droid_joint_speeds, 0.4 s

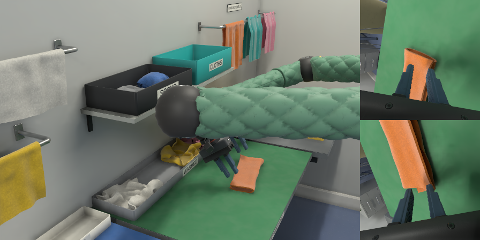R joints 77 42 -92 103 104 -99 147, 652 -168 60, -53 -5 -85, 84 7 -53, 24. L joints 93 31 -114 104 122 -77 -21, 614 47 63, -57 -8 -82, 81 11 -57, 24. Torso joints 651. Base. Camera 207 1148 684, 46 -82 -34, -88 -48 -1

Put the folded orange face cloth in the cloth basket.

[0.06, 0.07, 0.03, 0.25, -0.27, 0.16, 0.12, 0.78, 0.26, 0.17, -0.13, 0.31, -0.41, 0.31, 0.38, 0.78, -0.011, 0.000, 0.000, 0.000]
